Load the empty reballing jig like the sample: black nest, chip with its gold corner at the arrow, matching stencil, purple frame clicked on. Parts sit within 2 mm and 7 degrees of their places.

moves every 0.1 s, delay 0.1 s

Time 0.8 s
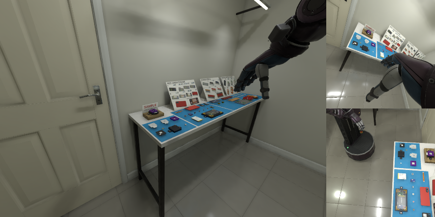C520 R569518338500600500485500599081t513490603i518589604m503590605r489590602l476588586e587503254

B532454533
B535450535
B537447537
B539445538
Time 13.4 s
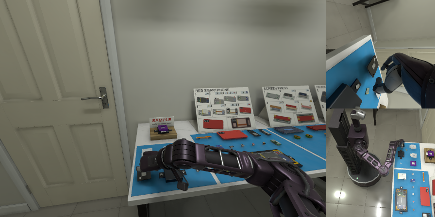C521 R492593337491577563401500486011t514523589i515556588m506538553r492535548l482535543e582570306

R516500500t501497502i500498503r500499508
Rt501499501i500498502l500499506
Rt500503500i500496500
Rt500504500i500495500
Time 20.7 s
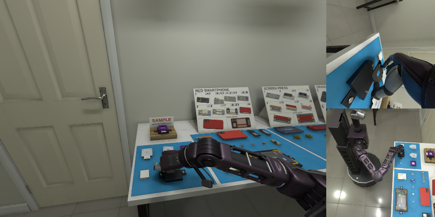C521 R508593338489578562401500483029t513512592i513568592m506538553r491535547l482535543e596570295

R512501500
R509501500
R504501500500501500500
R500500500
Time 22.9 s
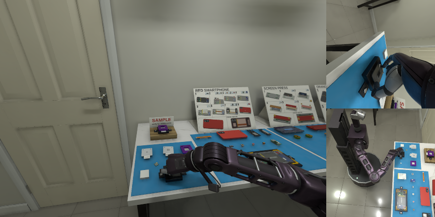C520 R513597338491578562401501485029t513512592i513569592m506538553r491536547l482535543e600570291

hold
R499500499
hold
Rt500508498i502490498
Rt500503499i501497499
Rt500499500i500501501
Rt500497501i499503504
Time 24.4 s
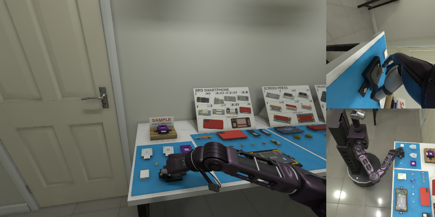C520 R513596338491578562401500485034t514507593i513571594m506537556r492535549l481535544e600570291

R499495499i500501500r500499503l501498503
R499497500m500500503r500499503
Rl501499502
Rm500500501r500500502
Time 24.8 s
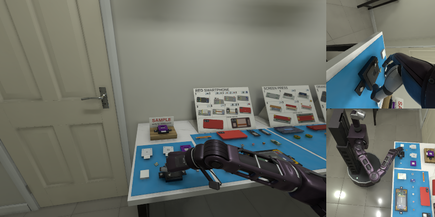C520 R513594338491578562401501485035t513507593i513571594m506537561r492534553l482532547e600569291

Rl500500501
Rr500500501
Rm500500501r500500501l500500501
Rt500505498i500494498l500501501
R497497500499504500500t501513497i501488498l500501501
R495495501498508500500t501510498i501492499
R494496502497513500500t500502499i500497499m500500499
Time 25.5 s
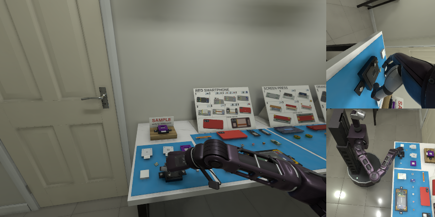C520 R512594338492578562401500487026t513512592i513566592m506537563r492533555l482533550e599569292

R495497502496517501500t500500499i500497500m499500500
R495498502496519501500
R495499502496519501500t500502500
R494499502496520501500
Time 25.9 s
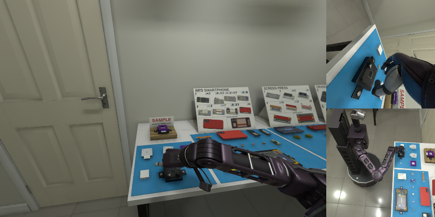C520 R511593339505581558400499509019t513517590i514560592m505537562r492533555l482533550e595569296

R494499502495520501500t501502500i501496499m501500499r500500499l500500499e483493514
R494500502495520501500t501502500i500500499m501500500r500501500l501500500e484484513
R494500503496519501500i500501500e485480512
R494499503496519502500r500500501l500500501e485478510
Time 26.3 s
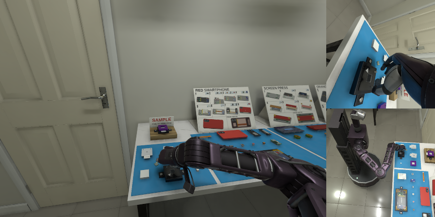C521 R509593340519585548407499537016t514519590i514557591m505537562r492534555l482533549e588566302

R494500502496519503500e485477509
R495499502496519503500e484478508
R495499503497519503500e484477507
R494499503497520504500e481479507
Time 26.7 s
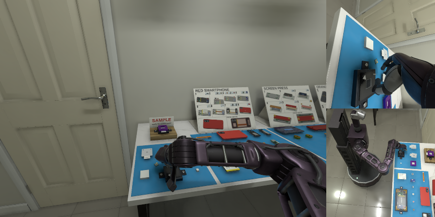C521 R508593341527589537421499561016t514520591i514559592m506537562r492534556l482533550e582557306

R495499503497520504500e481476505
R495499503497519504500e481472503
R495499503497519503500e480471502
R495499503497519503500e478473501
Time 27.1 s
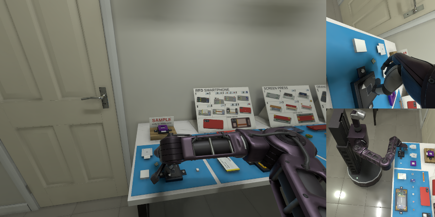C521 R506593342531592524442498581016t514520591i514559592m506537562r492534556l482533550e574546308

R495500502497519504500e479476500
R495500502498519505500e479478499
R495499502499519505500e479479498
R495499502500519504500e478480497
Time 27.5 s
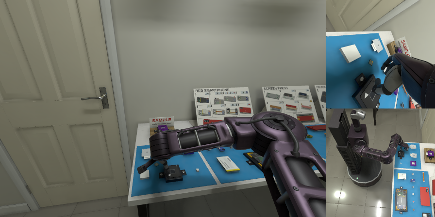C521 R504594343530595511467499594016t514520591i514559592m506537562r492534556l482533550e565536308

R495499502500519504500e477480496
R495499502500519505500e477480495
R496499503500519505500e477481494
R496500503500519505500e476482494
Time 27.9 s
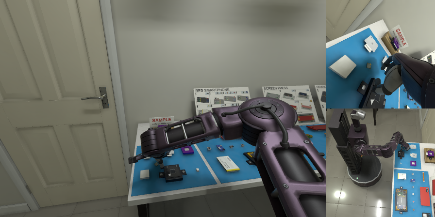C521 R503594344526597503495499600016t514520591i514559592m506537562r492534556l482533550e556527307

R495500502500519505500e476484493
R495499502500519504500e475485492
R496499502501519504500e479491494
R496499502502519504500e483497498
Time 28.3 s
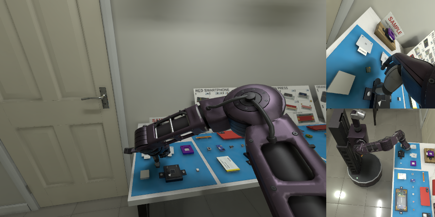C521 R501594345519598496523500597016t514520591i514559592m506537562r492534556l482533550e546520304

R496500502502519504500e485500500
R496500501503519504500e482497498
R496500501503519504500e481496496
R496499501503520504500
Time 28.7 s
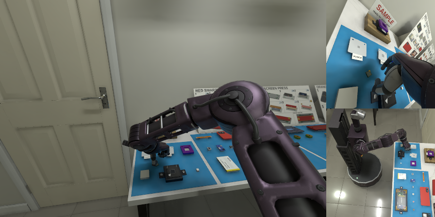C521 R499594346511599495549499587016t514520591i514559592m506537562r492534556l482533550e538519303

R496499502503520503500
R496500502503519503500e486503500
R496500501503518503500e483499496
R496500501503517503500e485499496
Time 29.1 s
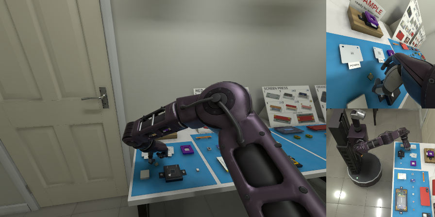C521 R498594347504600497572499569016t514520591i514559592m506537562r492534556l482533550e532520302

R496500500503514503500
R498500500502508502500
hold
hold
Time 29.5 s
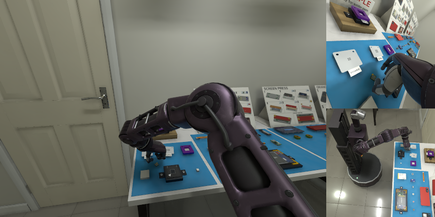C521 R496594348500600500584500554016t514520591i514559592m506537562r492534556l482533550e527520302

hold
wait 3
R499505499
R499512499
R500516499
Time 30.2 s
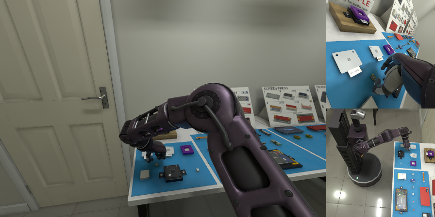C520 R496595348500600500584500554016t514520591i514559592m506537562r492534556l482533550e527521302

R500516499
R500512499
R500507499
R499503499
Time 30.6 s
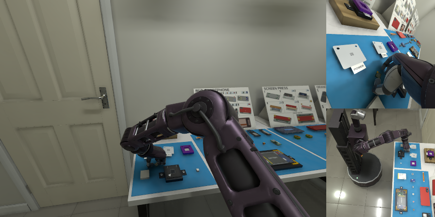C521 R496601348500600500584500554016t514520591i514559592m506537562r492534556l482533550e527524304

R499501499
hold
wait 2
Rt500505500i500495500
hold
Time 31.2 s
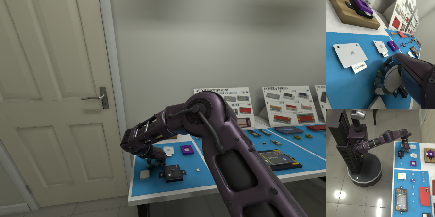C521 R496602348500600500584500554016t514520591i514559592m506537562r492534556l482533550e526524304

Ri501495500
Ri501495500
Rt500501500i500495500
Rt500502500i500495500
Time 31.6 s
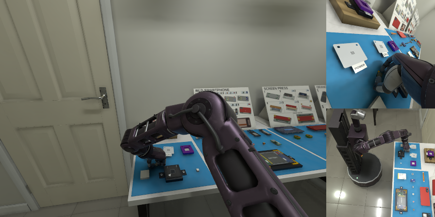C521 R496602348500600500584500554007t514525591i515552592m506537562r492534556l482533550e526524304

Rt500503500i500495500
Rt500503500i500495500
Rt500501499i500498499r500500499l500500499
Rt501503497i501496497m500500497r500500497l500500498
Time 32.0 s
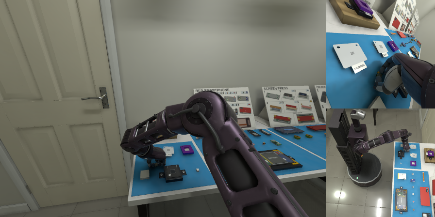C520 R496602348500600500584500554005t514525592i515549593m506537562r492534556l482533550e526524304

Rl501500498
Rt501506498i501495498r500500497l501500498
Rm500500497l501500498
Ri501494498r500500498l500500498
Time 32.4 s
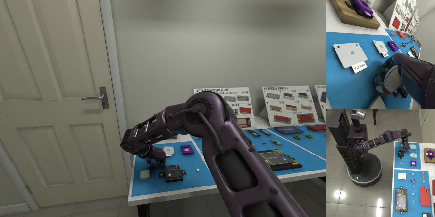C521 R496602348500600500584500554005t515525591i515549592m506537559r492534552l482533548e526524304

Rm500500497r500500498l500500498
R500498499
R500493499m500500498r500501498l500501498
R500487498500499500500
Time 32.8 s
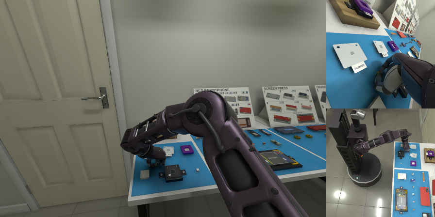C521 R497602348500600500584500554005t515525591i515549592m506537556r492534550l482533546e526524304

R502482497500498500500
R503483497500494499500
R502490498500488500500m500501499r500501499l500501499e509488494
R501496498500484500500
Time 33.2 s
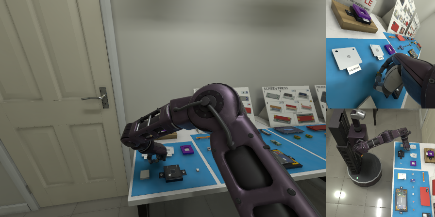C521 R497596347500600500581500559005t515525591i515549592m506537555r492534549l482534544e529520302

R502498497500482500500
R503498497500482500500
R503499497500482500500
R502499497500482500500e522500502
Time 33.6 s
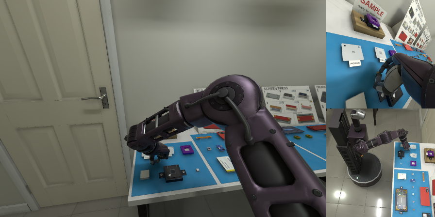C521 R499595347500600500563500578006t515525591i515549592m506538554r492535548l482535544e535517301

R502499496500482500500e527505505
R504500497500482500500e530508505
R504500497500482500500e527507503
R503499497500482500500
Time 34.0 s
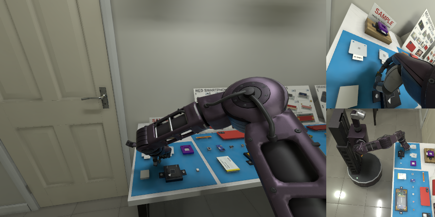C521 R500595346500600500540500592006t515525591i515549592m506538554r492535548l482535543e545518302

R503499496500482500500
R503500496500482501500
R503500497500482501500e526509502
R503499497500482500500e528514503
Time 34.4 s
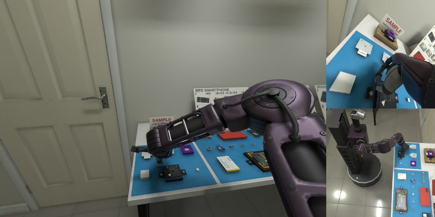C520 R501595345500600500515500599006t515525591i515549592m506538554r492535548l482535543e554519302

R503500497500483500500e528517503
R503500496500482500500
R503499497500482500500
R503499497500482500500
